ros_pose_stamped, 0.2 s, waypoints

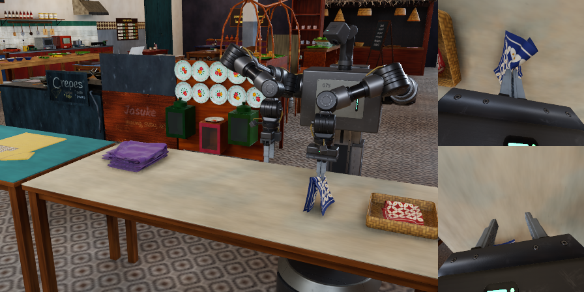R 461 -221 152, 0 0 -100, -100 0 0, 59. L 543 11 132, 0 0 -100, -3 -100 0, 2. Base. Camera 2003 256 689, -87 -40 -29, -42 91 0
right_pose: {position: {x: 0.4609, y: -0.2210, z: 0.1521}, orientation: {x: -0.707, y: 0.707, z: -0.001, w: 0.001}}
right_gripper: {position: 0.0587}
left_pose: {position: {x: 0.5435, y: 0.0111, z: 0.1321}, orientation: {x: -1.000, y: 0.015, z: -0.001, w: 0.000}}
left_gripper: {position: 0.0020}
base: {forward: 0.0000, left: 0.0000, turn_left: 0.000}

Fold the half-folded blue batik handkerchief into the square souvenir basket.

left_pose: {position: {x: 0.5436, y: 0.0126, z: 0.1558}, orientation: {x: -1.000, y: 0.000, z: 0.000, w: 0.000}}
left_gripper: {position: 0.0014}
